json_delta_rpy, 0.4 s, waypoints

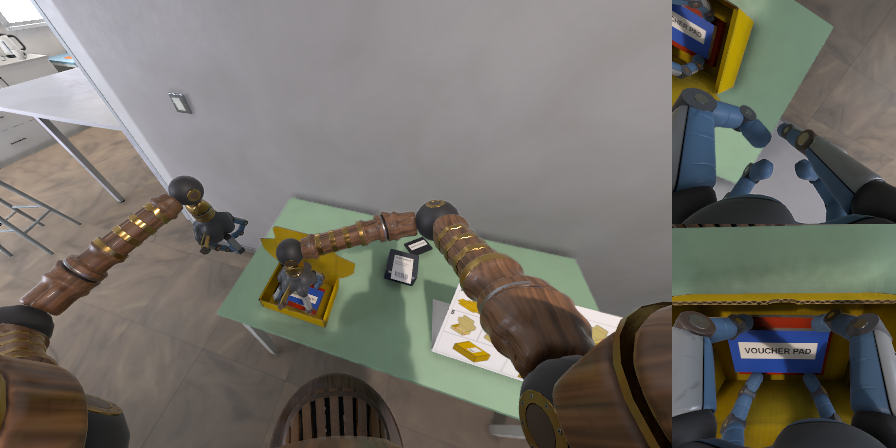R 491 107 35, 0 0 -100, 92 40 0, 113, tips 0 -70 178, 66 -2 178, -3 62 179, -64 0 179. L 618 357 177, 1 -8 -100, -79 61 -6, 14, tips 0 -1 178, 34 0 132, 0 -34 132, -34 0 132. Base. Camera 115 -2 864, 66 -4 -75, -6 -100 0

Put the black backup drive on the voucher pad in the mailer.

{"right": {"position": {"x": 0.1, "y": 0.1, "z": -0.1}, "grip": 0.62, "thumb": {"thumb_x": 0.0, "thumb_y": -0.6, "thumb_z": 0.0}, "index": {"index_x": 5.1, "index_y": 1.2, "index_z": 0.0}, "middle": {"middle_x": 3.1, "middle_y": 8.8, "middle_z": 0.0}, "ring": {"ring_x": -6.5, "ring_y": -0.1, "ring_z": 0.0}}, "left": {"position": {"x": -0.2, "y": 0.1, "z": 0.0}, "thumb": {"thumb_x": 0.0, "thumb_y": 0.2, "thumb_z": 0.1}, "index": {"index_x": 0.1, "index_y": 0.0, "index_z": -0.1}, "middle": {"middle_x": 0.0, "middle_y": 0.0, "middle_z": -0.1}, "ring": {"ring_x": -0.1, "ring_y": -0.1, "ring_z": -0.1}}}
